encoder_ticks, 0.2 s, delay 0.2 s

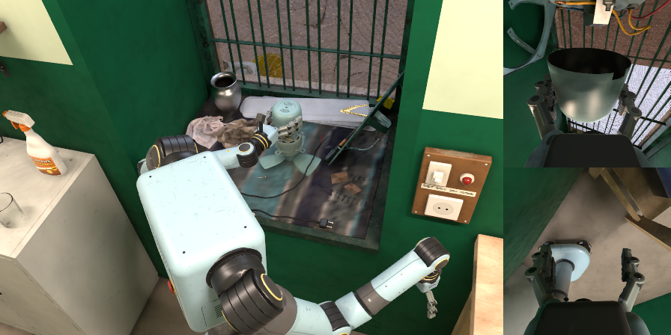R joints 30 0 87 0 -115 0, 509 -241 41, -5 0 -100, 0 -100 0, 104. L joints -17 41 123 -50 -47 -95, 484 471 228, 90 43 3, -43 90 0, 98. Torso joints 372. Camera -49 -677 1342, 21 65 -73, 90 -43 -12
2387,2047,3035,2046,737,2048,104,1854,2519,3444,1480,1518,973,98,372

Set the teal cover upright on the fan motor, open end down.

2387,2047,3035,2046,737,2048,104,1853,2491,3407,1435,1552,1003,85,372
